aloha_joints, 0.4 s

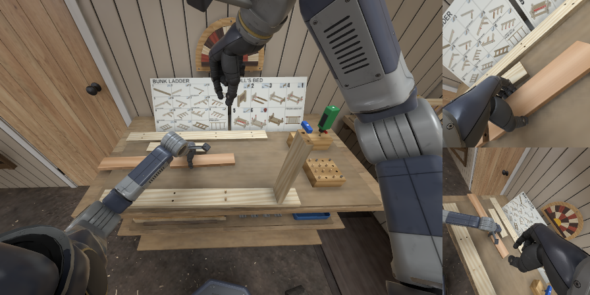R joints 2 107 -46 76 75 -106 30, 444 68 1253, 0 0 -100, 74 67 0, 8, tips 15 31 125, 15 64 125, 6 43 74, -10 40 66, -21 39 59. L joints 46 49 -68 87 24 -74 36, 587 242 849, 0 0 -100, -99 -16 0, 57, tips 17 -11 125, 20 -84 125, 4 -83 125, -13 -82 122, -28 -85 110. Torso joints 553. Base. Head 10 44. Camera 115 16 1418, 71 13 -69, 18 -98 0
[0.801, 0.850, -1.185, 1.520, 0.427, -1.294, 0.632, 0.59, 0.017, -0.011, 0.125, 0.020, -0.084, 0.125, 0.004, -0.083, 0.125, -0.013, -0.082, 0.122, -0.028, -0.085, 0.110, 0.028, 1.876, -0.805, 1.323, 1.310, -1.842, 0.521, 0.08, 0.015, 0.031, 0.125, 0.015, 0.064, 0.125, 0.006, 0.043, 0.074, -0.010, 0.040, 0.066, -0.021, 0.039, 0.059, 0.553, 0.000, 0.000, 0.000, 0.181, 0.763]

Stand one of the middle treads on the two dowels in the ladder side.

[0.808, 0.881, -1.161, 1.624, 0.441, -1.359, 0.678, 0.44, 0.022, -0.072, 0.097, 0.021, -0.046, 0.115, 0.004, -0.062, 0.120, -0.012, -0.073, 0.120, -0.027, -0.082, 0.110, 0.028, 1.879, -0.804, 1.321, 1.311, -1.844, 0.521, 0.08, 0.015, 0.030, 0.124, 0.015, 0.064, 0.125, 0.006, 0.043, 0.074, -0.010, 0.040, 0.066, -0.021, 0.039, 0.060, 0.552, 0.000, 0.000, 0.000, 0.181, 0.763]
